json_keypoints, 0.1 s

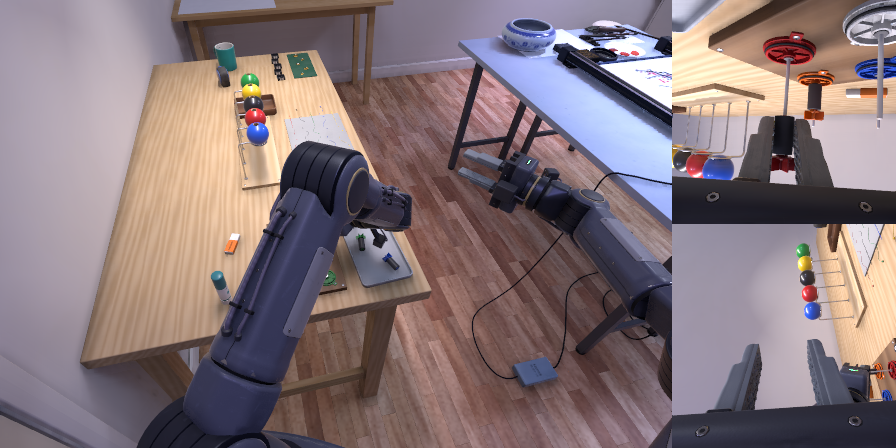R 725 61 246, 25 97 0, -1 0 -100, 36. L 595 355 84, 8 86 -50, -99 10 1, 15. Camera 47 35 723, 62 30 -73, 44 -90 0
{"right": {"points": [695.3, -55.2, 245.8, 725.3, 61.0, 273.5, 725.0, 61.0, 217.6]}, "left": {"points": [584.4, 251.5, 144.0, 577.2, 356.8, 84.2, 612.0, 353.2, 83.9]}}

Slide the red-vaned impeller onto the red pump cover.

{"right": {"points": [695.4, -55.1, 245.7, 725.3, 61.1, 273.4, 725.0, 61.1, 217.5]}, "left": {"points": [584.2, 252.0, 142.6, 584.4, 356.4, 82.6, 604.5, 354.4, 82.5]}}
